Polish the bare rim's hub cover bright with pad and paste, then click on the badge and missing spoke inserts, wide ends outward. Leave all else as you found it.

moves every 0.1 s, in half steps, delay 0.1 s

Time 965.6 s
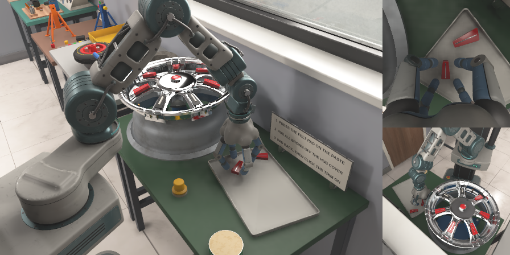C536 R523681455500600500528500404057t500462658i538500658m500538658r462500658e481559441

R500512500
hold
hold
Rt500512500i487500500m500487500r512500500
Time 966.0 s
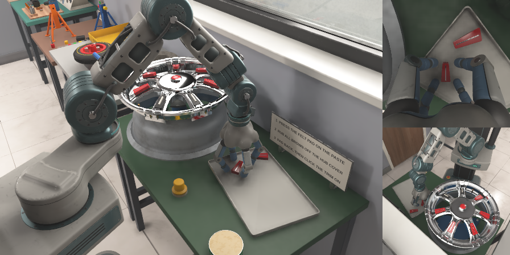C536 R523682455500600500528500404057t500462658i538500658m500538658r462500658e482560441

hold
Rt500513500i487500500m500486500r512500500
Rt500512500i488500500m500485499r513500500
Rt500501498i497500498m500494497r503500498
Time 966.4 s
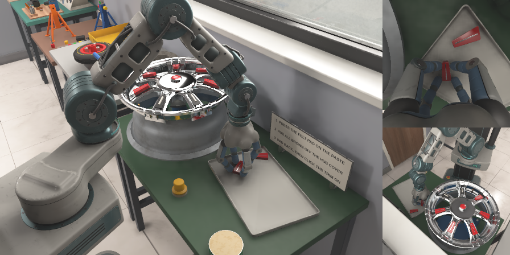C536 R523682454501600499527499404037t500475658i525500658m500531659r473500658e482560441

Rt500501497i495500496m500490494r506500496
Rt500503496i491500493m500485492r510500493
Ri491500495m500486494
R498488501i494500497m500488496r510500496
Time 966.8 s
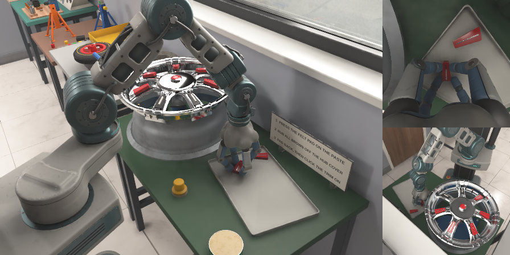C536 R523682455500600499528499404033t500477655i522500655m500529657r474500656e482560441

R500466500
R500446493504502500500
R499438482509506499500
R496424470515510498500
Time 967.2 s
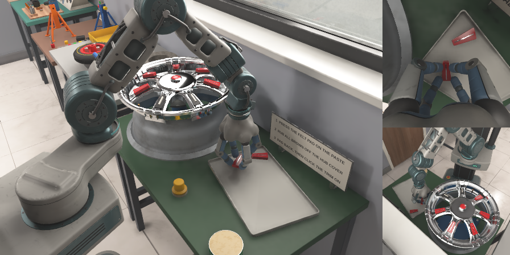C536 R523673453501600503526502403032t500477655i522500655m500529657r474500656e477554438

R488404460520514495500
R477390460523516491500
R466384469520514491500
R453384483513510490500
